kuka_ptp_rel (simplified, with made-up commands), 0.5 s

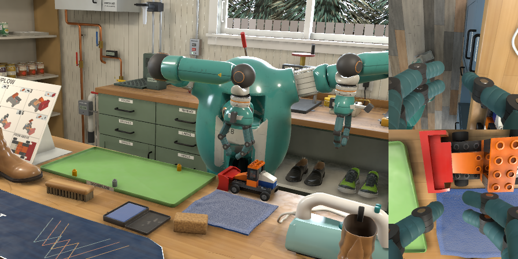R joints 108 33 -78 82 102 -92 1, 471 0 132, 0 -5 -100, 34 94 -4, 20, tips 0 -19 146, 12 18 146, -12 18 146. L joints 106 89 -83 113 -71 89 25, 401 314 172, 0 0 -100, 94 -35 0, 18, tips 0 18 146, 12 -18 147, -12 -16 147. Torso joints 479. Base. Camera 1728 71 541, -95 -15 -26, -17 99 4

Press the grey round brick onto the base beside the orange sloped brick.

R: PTP_REL {A1 -4.25, A2 15.46, A3 -3.22, A4 5.09, A5 -1.64, A6 -2.30, A7 -11.83}
R: GRIP(20.0)
L: GRIP(18.6)
